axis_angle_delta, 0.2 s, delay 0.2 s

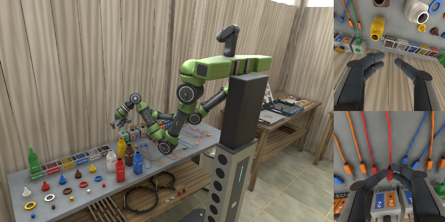R 543 140 57, 10 7 -99, -2 100 7, 6, tips 0 -11 144, 12 11 146, -12 13 146. L 481 461 271, 43 12 -90, -20 98 3, 22, tips 0 20 145, 12 -19 147, -12 -19 147. Base. Camera -669 1015 902, 71 -60 -38, -63 -78 5

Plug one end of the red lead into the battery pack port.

right position: 0.6 0.7 4.6; rotation: 0.02 -0.41 0.91 15.0; gripper: 0.0; thumb: 0.0 1.5 -0.7; index: 0.0 -1.4 -0.6; middle: 0.0 -1.3 -0.5
left position: 0.0 0.0 0.0; rotation: 0.82 -0.58 0.00 0.1; gripper: 2.2; thumb: 0.0 0.0 0.0; index: 0.0 0.0 0.0; middle: 0.0 0.0 0.0
base: 0.0 0.0 0.0
